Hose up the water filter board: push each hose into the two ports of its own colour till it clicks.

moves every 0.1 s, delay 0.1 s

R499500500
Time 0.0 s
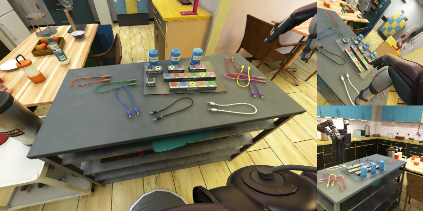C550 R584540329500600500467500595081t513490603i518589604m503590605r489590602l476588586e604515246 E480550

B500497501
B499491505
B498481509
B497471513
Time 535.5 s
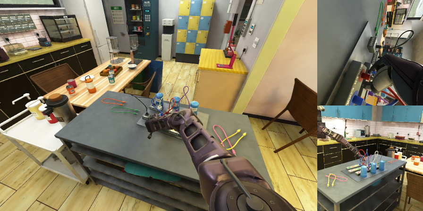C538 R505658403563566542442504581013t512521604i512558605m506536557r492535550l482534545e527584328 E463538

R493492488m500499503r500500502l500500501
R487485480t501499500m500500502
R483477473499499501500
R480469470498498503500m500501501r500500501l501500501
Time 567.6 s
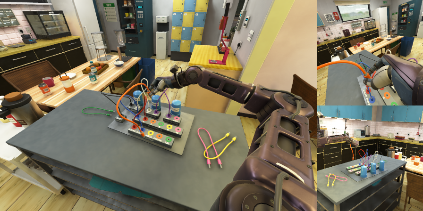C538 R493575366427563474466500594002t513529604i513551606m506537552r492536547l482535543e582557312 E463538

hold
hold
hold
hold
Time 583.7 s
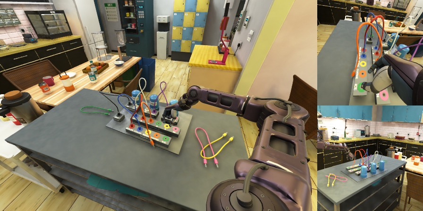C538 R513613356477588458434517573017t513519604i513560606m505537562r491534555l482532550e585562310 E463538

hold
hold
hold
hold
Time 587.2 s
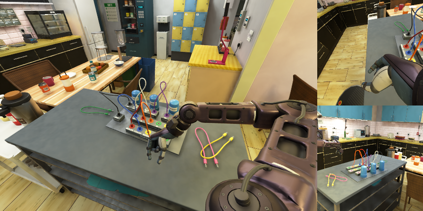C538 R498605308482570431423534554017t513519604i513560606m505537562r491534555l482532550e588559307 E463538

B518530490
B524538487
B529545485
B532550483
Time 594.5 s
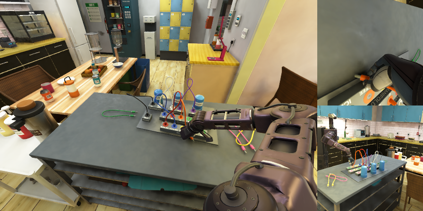C538 R545643359542579545413549495009t512524604i513555606m505537562r492534555l482533549e589561306 E463538

hold
Rt499501499
Rt499502499
hold
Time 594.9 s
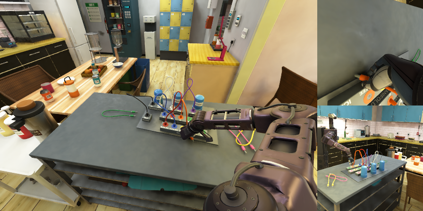C538 R545643359542579545413549495011t513522605i513555606m505537562r492534555l482533550e589561306 E463538

hold
R498502499
R497504500t500503500i500496500
R497504500t500505500i500494500
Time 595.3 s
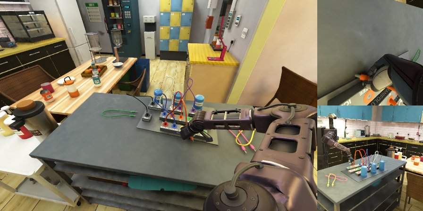C538 R545643359542579545413549496009t513524604i513555606m505537562r492534555l482533550e589561306 E463538

Rt501500500i500494500
Rt500499500i501494500
Ri501493500
Ri501493499
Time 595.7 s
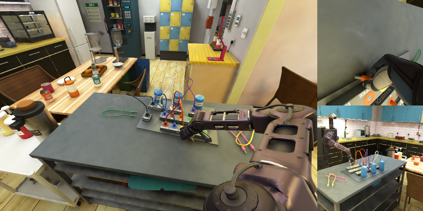C538 R545644359542579545413549496007t512523605i513548606m505537562r492534555l482533550e588562306 E463538

Rt501508498i501494497
Rt501516496i502488495m500500497r500500498l500501498
Rt502524492i503483491l501500498
R498497499t502521493i503484493r500500497
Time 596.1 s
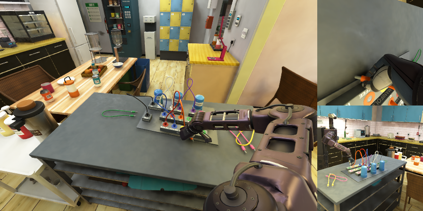C538 R545644359542579545413549496005t512523605i514545605m505537562r492534555l482533550e588562306 E463538

R497493498i503483492m500500497l501500498
R496488497t503514496i501487495r500500498
R495484496t502509498i501492497m500500497r500500498l500500498
R496488496m500500497r500500498l500500498
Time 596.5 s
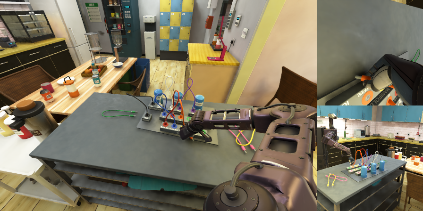C538 R544641359542579545413549495004t512525604i514546605m505537558r492534552l483533547e589561305 E463538

Rr500500498
R499499499m500500498r500500498l500501498
hold
Rt501511497i501491497m500501498r500501498
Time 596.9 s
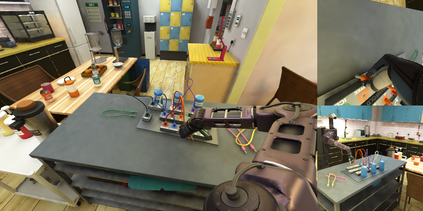C538 R543638358542579545413549495005t512525605i514546606m505537555r492534549l482534544e589560305 E463538

Rt502514496i502488495l500501499
hold
Rt502515496i503486495m500500499r499501499l500501499
hold
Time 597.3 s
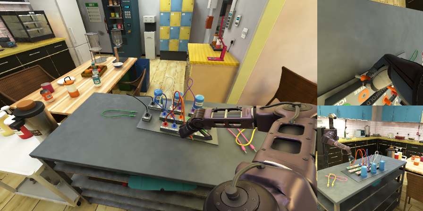C538 R543638358542579545413549496005t513525605i514546605m505538553r492535548l482535543e589560305 E463538

R499497500502503502500
R499493500505506504500
R500489500508509506500
R501487500510512507500
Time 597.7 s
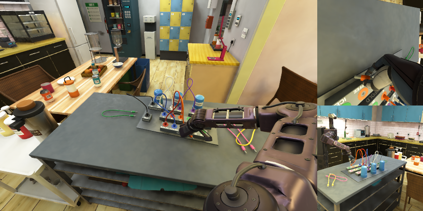C538 R543636358542578546411546503004t513526605i517547606m505538553r491535547l482535543e590559304 E463538

R501487501512513507500
R501487503513513507500
R501487504513513507500
R502487505513513506500t504514496i499485494r500501499
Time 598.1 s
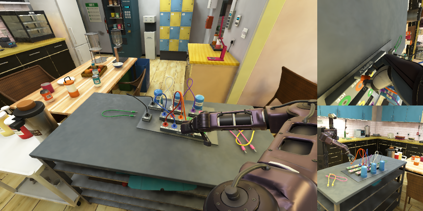C538 R544631360543574552410534527004t512526605i517547606m505538553r491535547l482535543e593555301 E463538

R503490507513513505500
R504493510513513505500
R505497511513513504500
R505500511514514503500
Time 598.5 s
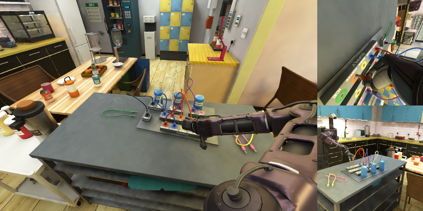C538 R546627363548567556415520549004t514525605i514547606m505538553r491536547l482535543e593555300 E463538

R505502511515514503500
R504504511514513502500i503486494
R503505509512511501500
R502505507510509500500i502486494
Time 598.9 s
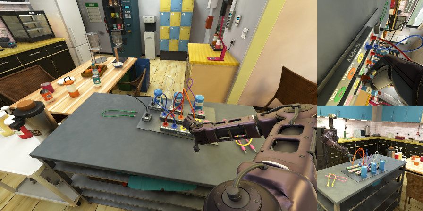C538 R549628368557557559426505567004t514525605i515547606m505538553r491536547l482535543e591560303 E463538

R501504504506506500500
hold
R500499499501500500500
hold
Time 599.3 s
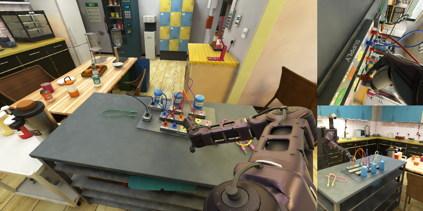C538 R550629370561553558431500572004t514525605i514547606m505538553r491536547l482535543e588564306 E463538

hold
hold
hold
hold
R499501499501500501500
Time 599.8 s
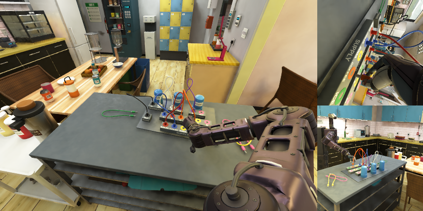C538 R550629370561553559431500572004t514525605i514547606m505538553r491536547l482535543e588564306 E463538

R499502499501500502500
R500504499502500503500
R500504499503500504500t501514496
R500504499503500504500
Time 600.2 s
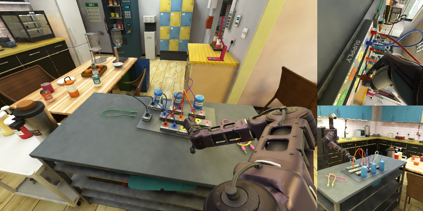C538 R550630370559554560431496572004t514525605i514547606m505538553r491536547l482535543e588564306 E463538

R499503499503500503500
R499502499
R499502499
R499503499
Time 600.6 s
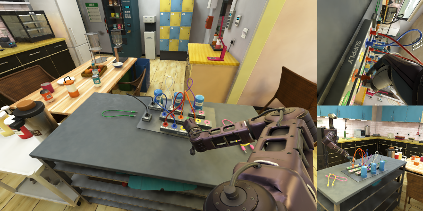C538 R550632369557554562431491572004t513525605i514547606m505538553r491536547l482535543e588565306 E463538

R499503499
R500502500497500503500
R500501500495500505500
R500501500494499506500
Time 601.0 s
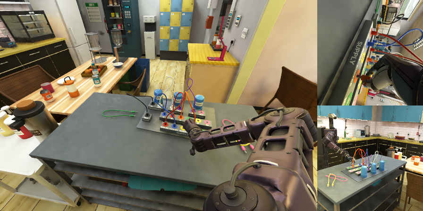C538 R550633370556557560431491572004t513525605i514547606m505538553r491536547l482535543e588565306 E463538

R500501499494499505500
Rt503516495i502485494
R500501500499500502500t503518493i503482492
R500501500t504521492i504479491
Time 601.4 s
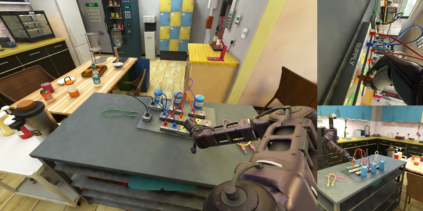C538 R550633370551564557431491572004t512526605i513547606m505538553r491536547l482535543e590562305 E463538

R500501499500500500500t504523491i505477489
R499500499t505525489i506474486
Rt505527488i506471484
R500501499501500500500t506529486i507469482
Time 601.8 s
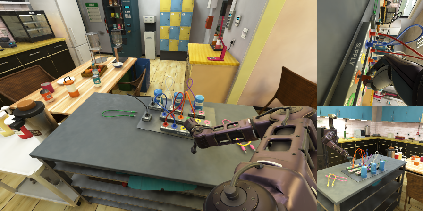C538 R550633370551564557431491572003t512527604i513547606m505538553r491536547l482535543e590562305 E463538

R500502499502500500500t506530486
R500503498502500499500i507469481
R501506498
R501508498
